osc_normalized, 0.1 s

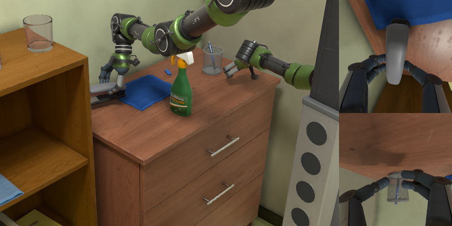R 582 -296 45, 68 -6 -73, 3 100 -5, 21, tips 0 -20 129, 12 19 131, -12 19 131. L 710 209 81, 31 29 -91, -95 13 -29, 32, tips 0 24 145, 12 -25 146, -12 -25 146. Camera -761 1136 994, 66 -55 -51, -63 -78 3

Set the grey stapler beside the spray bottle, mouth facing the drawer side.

[0.000, 0.000, 0.000, 0.000, 0.000, 0.000, 0.66, 0.000, 0.000, 0.000, 0.000, 0.000, 0.000, 0.000, 0.000, 0.000, -0.032, -0.027, -0.003, -0.009, -0.012, 0.204, 0.73, 0.000, 0.000, 0.000, 0.000, 0.000, 0.000, 0.000, 0.000, 0.000]
